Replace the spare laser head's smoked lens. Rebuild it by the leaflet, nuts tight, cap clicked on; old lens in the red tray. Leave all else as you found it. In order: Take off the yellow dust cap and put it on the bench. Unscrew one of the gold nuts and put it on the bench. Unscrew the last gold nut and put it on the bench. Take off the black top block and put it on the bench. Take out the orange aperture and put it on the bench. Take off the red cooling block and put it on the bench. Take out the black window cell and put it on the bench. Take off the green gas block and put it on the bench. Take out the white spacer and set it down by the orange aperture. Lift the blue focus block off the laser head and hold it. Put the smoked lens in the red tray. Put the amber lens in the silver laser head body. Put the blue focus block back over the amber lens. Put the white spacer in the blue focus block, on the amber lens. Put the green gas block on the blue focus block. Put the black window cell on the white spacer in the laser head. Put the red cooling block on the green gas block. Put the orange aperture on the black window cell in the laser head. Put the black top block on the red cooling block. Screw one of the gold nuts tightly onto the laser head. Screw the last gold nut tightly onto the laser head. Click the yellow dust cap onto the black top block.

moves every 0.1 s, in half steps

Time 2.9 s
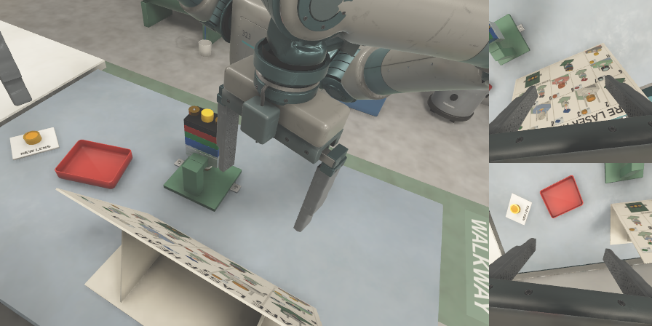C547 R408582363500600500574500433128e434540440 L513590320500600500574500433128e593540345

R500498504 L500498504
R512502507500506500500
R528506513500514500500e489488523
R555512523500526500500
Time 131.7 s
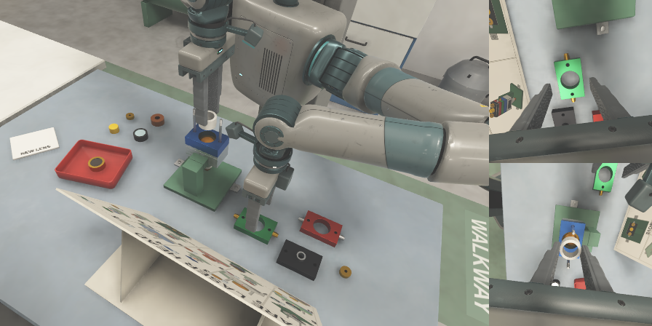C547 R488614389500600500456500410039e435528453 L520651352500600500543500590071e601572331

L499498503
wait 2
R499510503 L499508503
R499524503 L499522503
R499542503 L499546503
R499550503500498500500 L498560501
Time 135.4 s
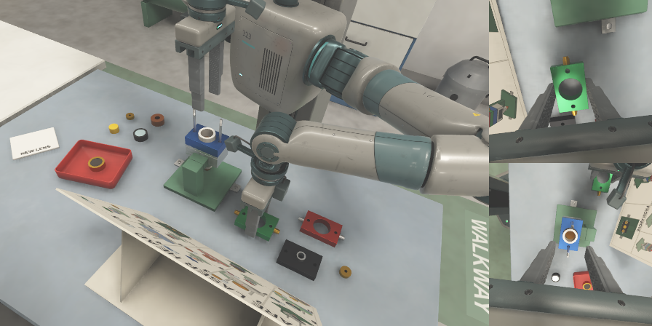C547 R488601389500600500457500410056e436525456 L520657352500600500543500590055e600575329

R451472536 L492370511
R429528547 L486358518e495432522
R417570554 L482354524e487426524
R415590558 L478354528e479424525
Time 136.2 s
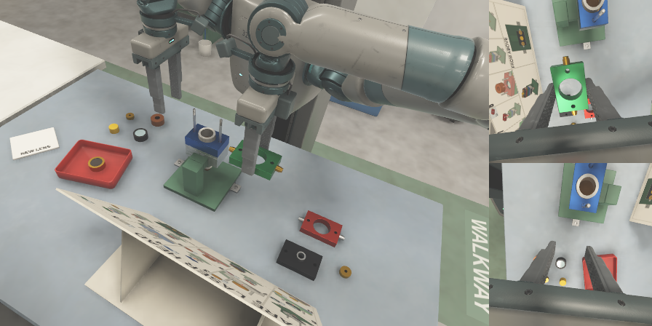C547 R462621406500600500457500410056e414532472 L513612360500600500543500590055e596553338

R414596561e433550549 L430432586e409426527
R413596559500502500500e433552549 L415462600e392432529
R415596558e434558549 L408484610e381440530
R415594558e438562551 L406494611e377446534
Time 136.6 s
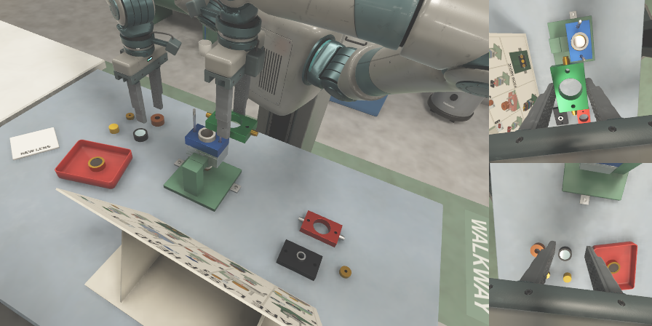C547 R448637415501600500457500410056e403541480 L499606376501600500543500590055e580541343

R425584553e445558548 L415498602e386456536
R439568544e457548540 L432500585e407466533
R461544530 L454500557
R481522516 L477498531
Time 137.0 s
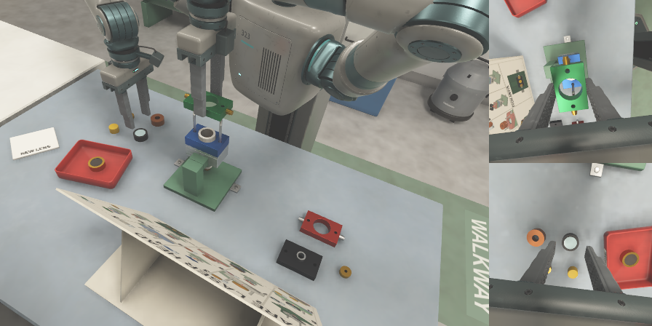C547 R437649422501600500456500410056e395549488 L488606389501600500543500590055e564534349

hold
hold
hold
R501498502
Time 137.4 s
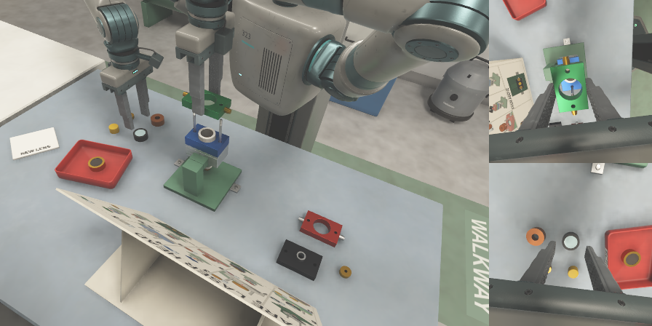C547 R437649422500600500456500410056e395550489 L488606389500600500543500590055e562533349

hold
hold
L504498500
hold
hold
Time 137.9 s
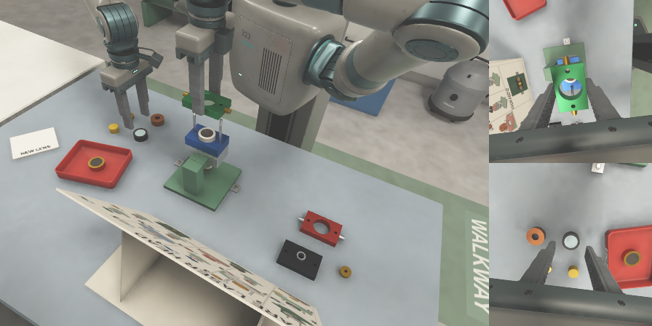C547 R437649422500600500456500410056e395550489 L488606389500600500543500590055e562533349

L503498501
hold
hold
R503510501 L503512501
R502526499 L503524501
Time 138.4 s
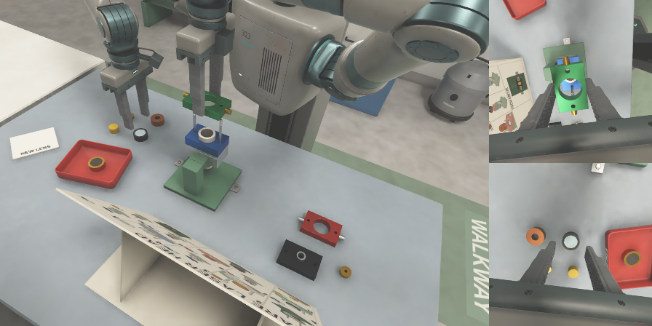C547 R437650422500600500456500410056e395550488 L488607389500600500543500590055e562534349

R502548499 L503538501
R502562499 L500540500
R503560501 L501540502
R503546501 L502534504
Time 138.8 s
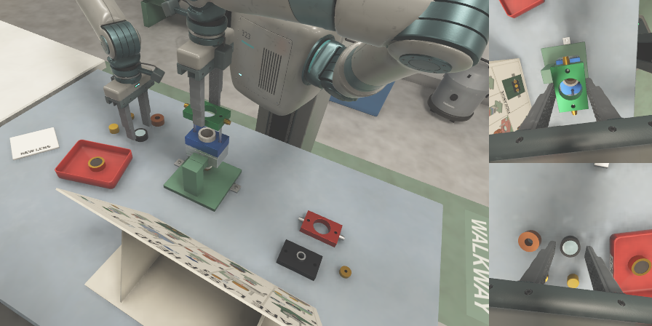C547 R437659422500600500456501410056e393555485 L488614389500600500543500590055e561536347

Re498512487 L504522503
R501510502 L504510503
hold
hold
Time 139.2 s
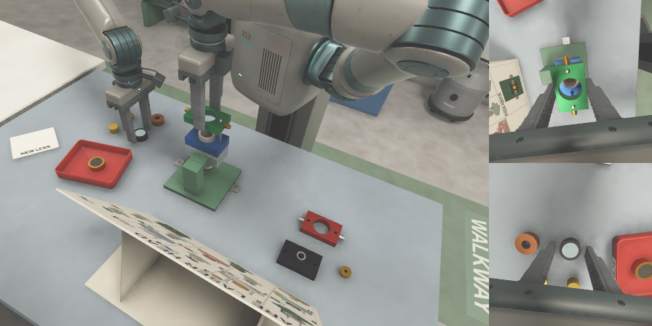C547 R437662422500600500456500410056e393556483 L488616389500600500543500590055e560537346

hold
hold
R503498501
R504498500
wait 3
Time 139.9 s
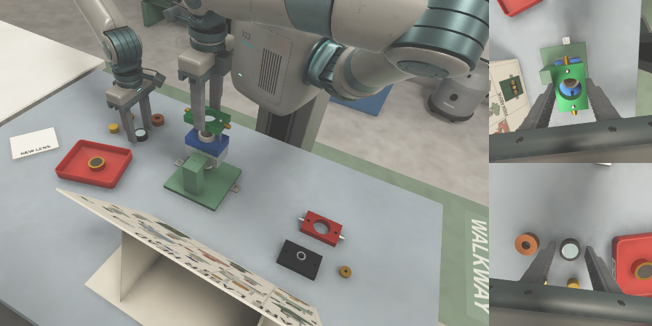C547 R437662422500600500456500410056e393556483 L488616389500600500543500590055e560537346

hold
L501508502
L501522502
L500538500e486510493
L500546500
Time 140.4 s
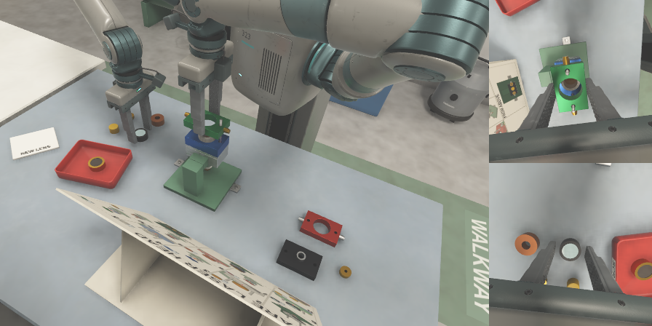C547 R437662422500600500456500410056e393556483 L488620389500600500543500590055e559538345

L501542502
L501534502
hold
hold
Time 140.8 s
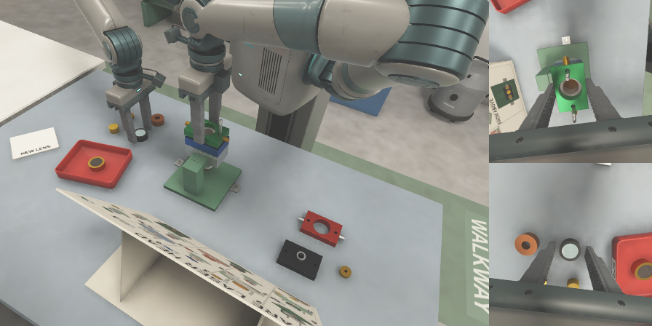C547 R437662422500600500456500410056e393556483 L488626389500600500543500590055e557540344

hold
hold
R501498502500498500460
R500500500500498500460
R500500500500500500460
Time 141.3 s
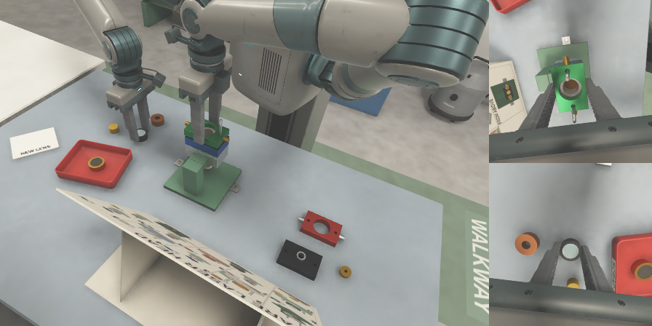C547 R437662422500600500457500410039e393556483 L488626389500600500543500590055e557540344

R501500502500500500490
R501500502500500500490 L501500502
R501498502500500500490 L501504502
L502508504
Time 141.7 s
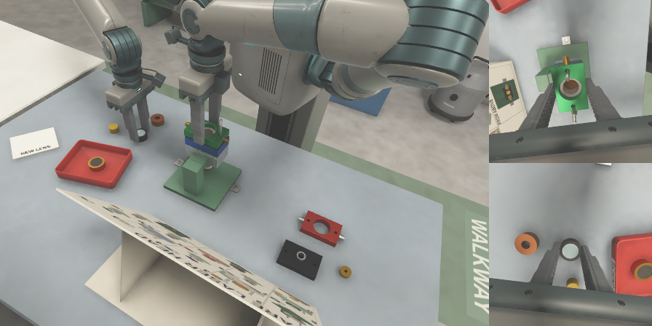C547 R437662422500600500457500410039e393556483 L488627389500600500543500590055e557541344

hold
L502504504500498500517
hold
L501500502500500500500
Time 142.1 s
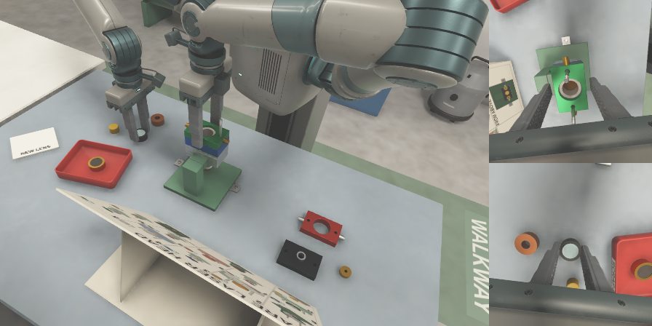C547 R437662422500600500457501410039e393556483 L488628389500600500543500590072e557541344

R503500501
L503496501
L503480501
L503458501
L501422502
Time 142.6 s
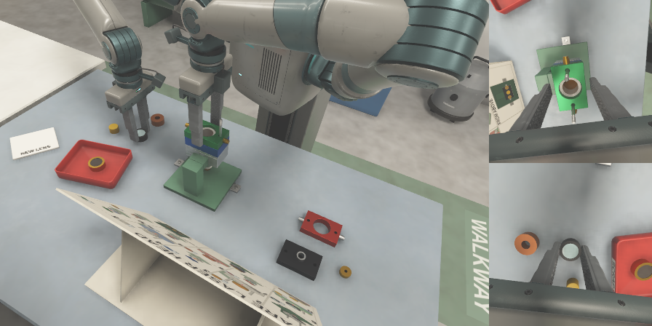C547 R437662422500600500457500410039e393556483 L488625389500600500543500590072e558540344

R503496501 L501394502e525464526
R503480501 L503374501e528456531
R503456501 L504370500e526458532
R505418497 L517388494e533470522
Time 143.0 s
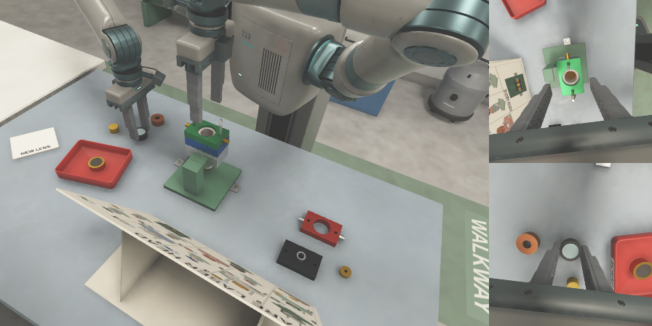C547 R438659421501600500457501410039e393555484 L488607389500600500543500590072e563534349

R514390493 L535418486
R534378479e537436504 L561474471
R555380467 L581526460
R572390455 L594562451
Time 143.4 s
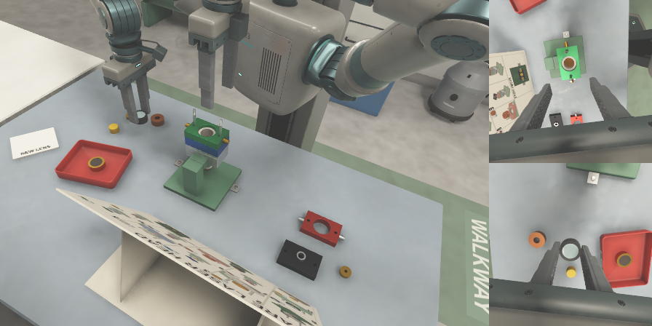C547 R442641419500600500457500410039e398545486 L495599385500600500543500590072e572533348

R582396448 L600576449
R584398449e565444450 L599578451e597568461
R585398451e567444451 L598578454e599570466
R583398452e570446451 L599578456e602574472
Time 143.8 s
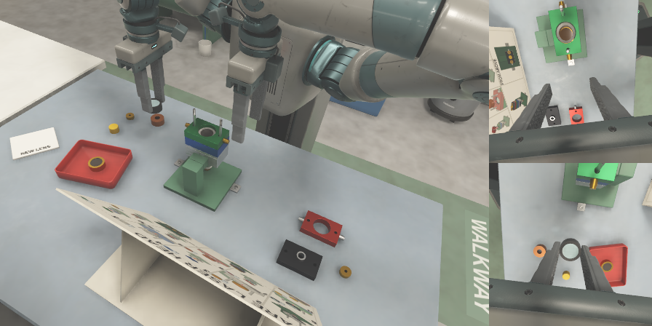C547 R455624410500600501457501410039e409535478 L512612377499600501543500590072e589544341

R584398449e570454451 L599576456e603582475
R583400447e572458451 L598578454e604590482
R583400447 L597578452e607596487
R583400450 L597576452e608602495
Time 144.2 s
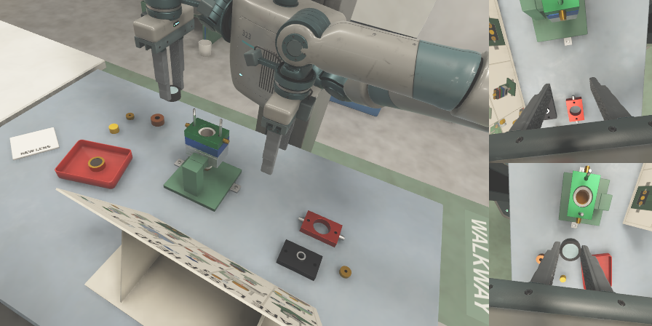C547 R469607401500600501457501410039e421527470 L528625368499600501543500590072e607559338

R583404450 L598576454e611604505
R584432449 L598576454
R583472450 L598578454
R567532459 L597578452
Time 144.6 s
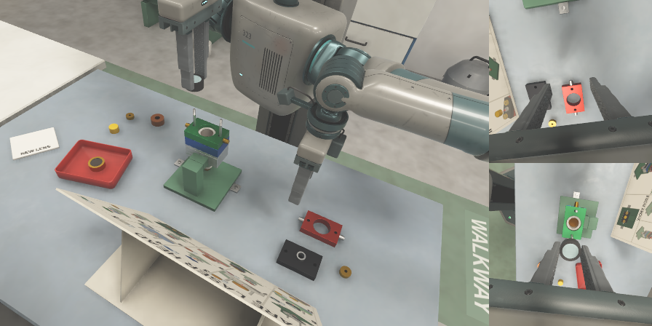C547 R483595392500600501457501410039e434522462 L544638360499600501543500590072e626577340

R544580475e524520447 L593576454
R520594491 L578562463
R506580499 L559546474
R502548504 L533524486
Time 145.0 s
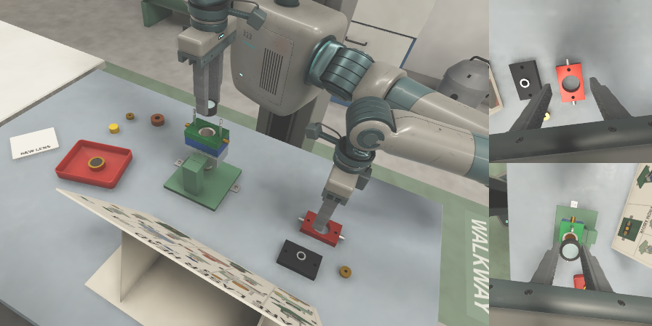C547 R489608389500600501457501410039e436526455 L558650353499600501543499590072e642594347

hold
L504500500
hold
hold
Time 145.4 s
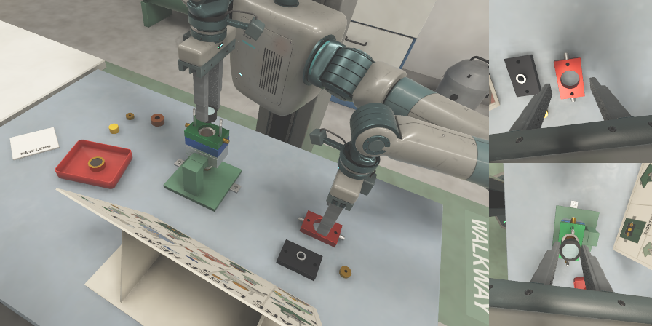C547 R489611389500600500457501410039e436526454 L560651352500600500543500590072e643597348

hold
R499498503
L497496504
R498498505
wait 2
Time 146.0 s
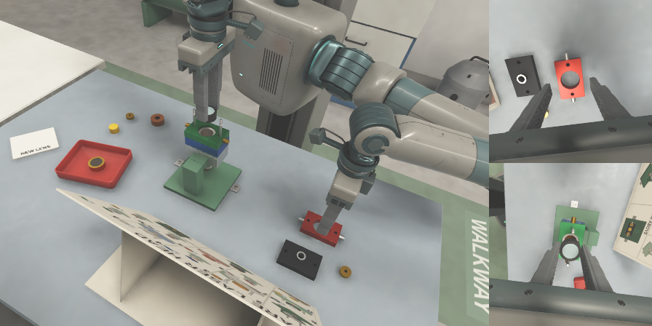C547 R488611389500600500457501410039e436526454 L560651352500600500543500590072e643596348

hold
R501498502
hold
R499504503 L499504503
R499518503 L499516503
R497534504 L499534503
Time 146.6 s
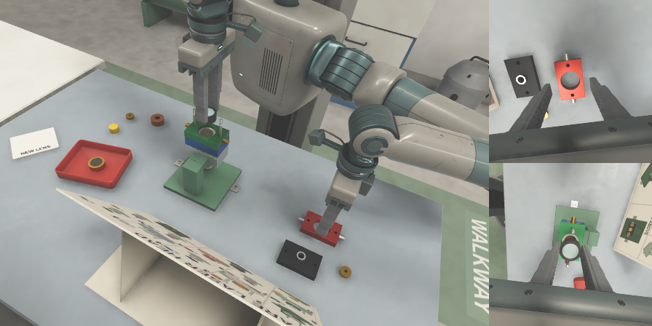C547 R488613389500600500457501410039e436527454 L559652352500600500543500590072e643596348

R497546504 L501554502
R498548505 L501562502
R500542504 L499554503
R500528504 L499534503
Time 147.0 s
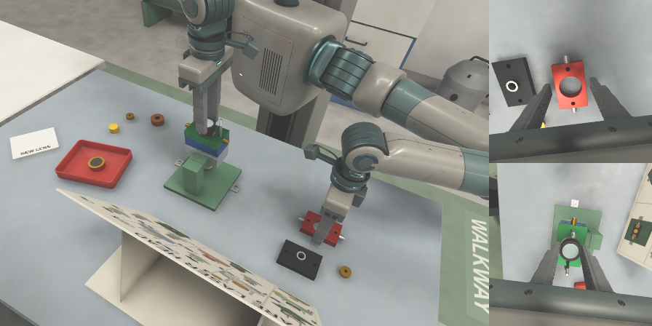C547 R488621389500600501457501410039e434529451 L559662352500600501543499590072e644599348

R500514504 L500516504
hold
hold
hold
hold
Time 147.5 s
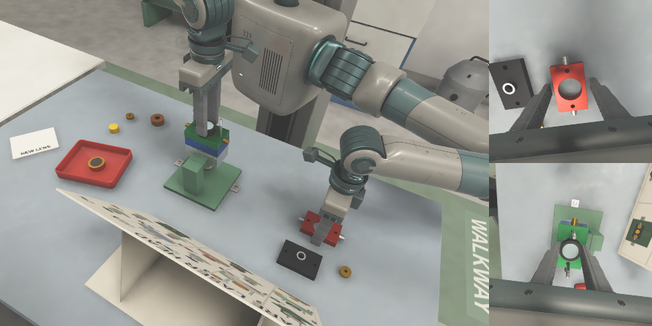C547 R488622389500600500457501410039e434530451 L560664352500600500543500590072e644600348

L501498502500500500460
L501498502500500500460
L501498502500500500460
L499498503500500500490
R501500502 L499498503500500500490
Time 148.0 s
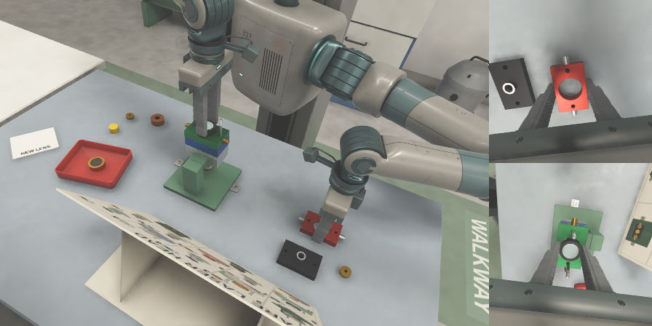C547 R488622389500600500457501410039e434530451 L560664352500600500543500590055e644600349

R501506502 L499498503500500500490
R501508502
R501506502
R501502502498500501517
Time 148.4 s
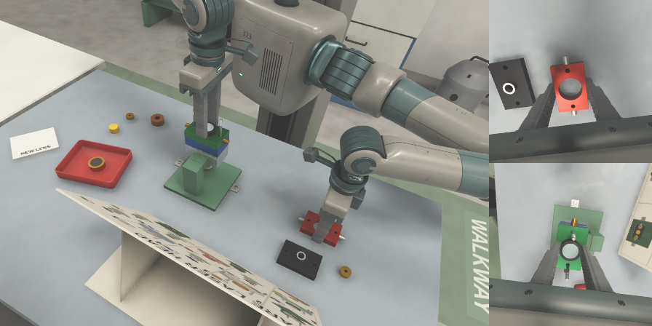C547 R488623389500600500457501410039e434531450 L560664352500600500543500590055e644600348

hold
hold
hold
R499488503e505494502 L501488502
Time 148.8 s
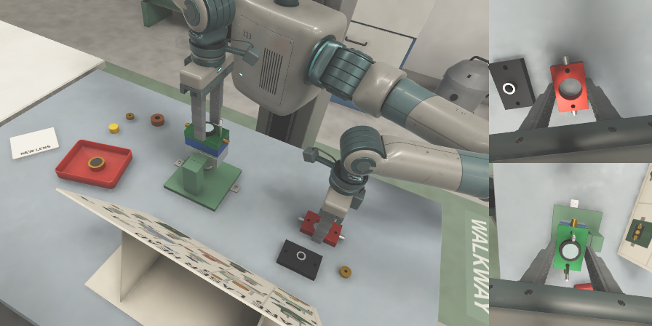C547 R488623389500600500457500410056e434530450 L559664352500600500543500590055e644600348

R500468504e508488507 L501470502
R500436504e510480517 L497438504
R500400504e512474525 L490406507
R500374504e515468531 L475386516
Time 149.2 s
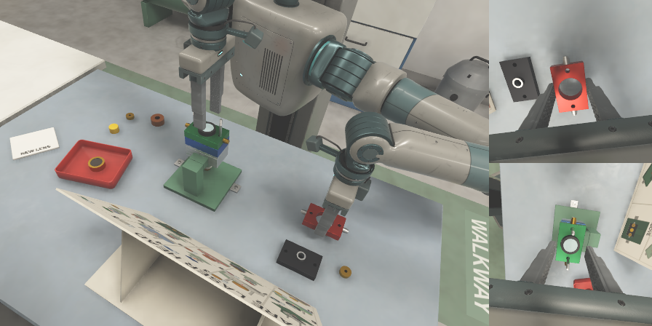C547 R488612389500600500457500410056e435527453 L559654352500600500543500590055e643598348

R499362503e521466530 L451386528e441412464
R488394517e507474534 L430394540
R465456543e477488544 L416404546
R446522568e445504552 L409408550500500500500
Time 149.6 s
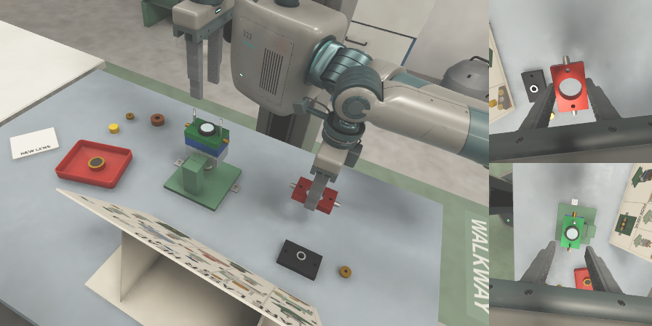C547 R486597392500600500457500410056e436522460 L548636358500600500543500590055e631582342

R433564583e427514557 L406410553
R431584588e424522556 L404412554
R433588587e424528556 L406414553
R433590587e426532555 L407414551
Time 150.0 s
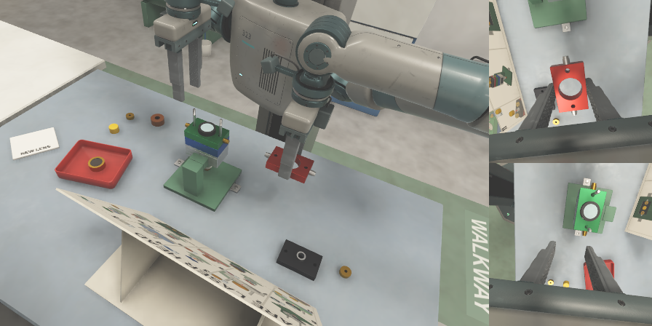C547 R474611406500600499457499410056e424525470 L532622367500600500543500590055e614562339

R433590587e429536556 L407414551
R433590587e430538557 L405416552
R433590587e432542558 L402422555
R432590585e432546558 L399432557
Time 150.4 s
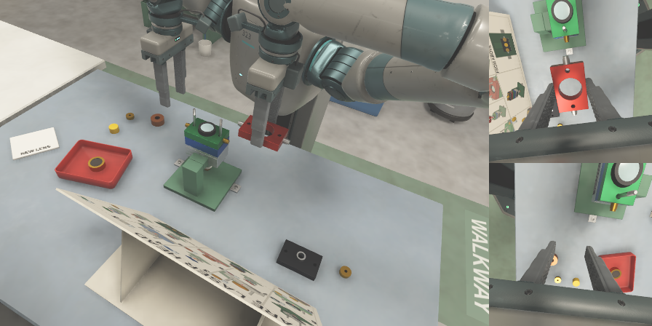C547 R463626420500600499457499410056e412531480 L516609375500600500543500590055e596546341

R432590585e435550559 L391448560
R432590585e436554561 L385468561
R432590585e438558565 L383490562
R441582577e444558560 L394504557
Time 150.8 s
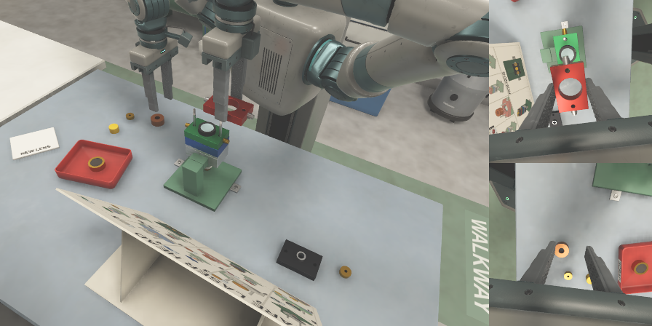C547 R451642433500600500457500410056e401539491 L497604384501600500543500590055e575536346

R452564562e457550549 L418512546
R470542540e472534533 L446512530
R486520522
L494502505
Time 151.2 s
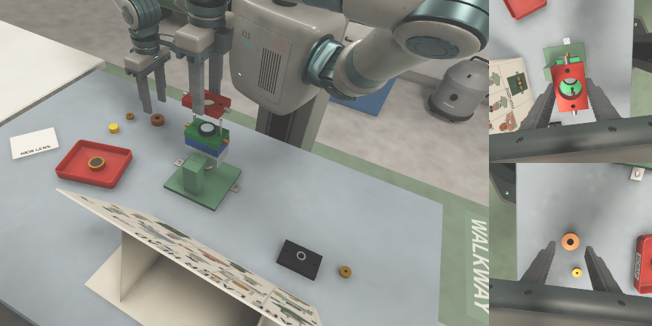C547 R446649440500600499457500410056e395546498 L488606389500600500543500590055e563533349

hold
L503498501
hold
hold
